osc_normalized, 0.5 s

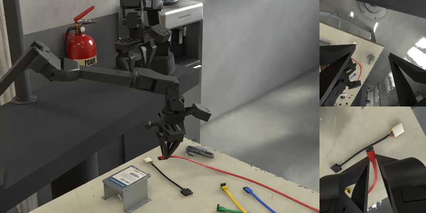R 450 -104 56, -6 -1 -100, -74 67 4, 13. L 289 6 235, 5 4 -100, 7 100 4, 66. Camera 1075 -1119 727, -49 77 -41, 85 53 -1

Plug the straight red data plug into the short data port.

[0.092, -0.222, 0.019, -0.024, -0.014, 0.536, 0.91, 0.001, -0.001, 0.002, 0.000, 0.000, 0.000, -1.00]
